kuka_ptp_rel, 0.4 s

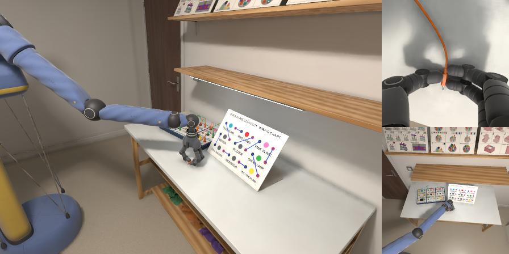R joints 27 36 49 46 2 -89 27, 569 -1029 2, 0 0 -100, 6 -100 0, 5, tips 0 -16 158, 15 11 159, -15 12 160. Torso joints 892. Base. Camera -237 -1594 691, 74 52 -42, 58 -81 1

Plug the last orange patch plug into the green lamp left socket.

PTP_REL {A1 -0.07, A2 -0.06, A3 0.02, A4 0.77, A5 0.04, A6 -0.68, A7 -0.03}
GRIP(0.7)
SET_index({index_x 0.0, index_y -1.1, index_z -1.2})
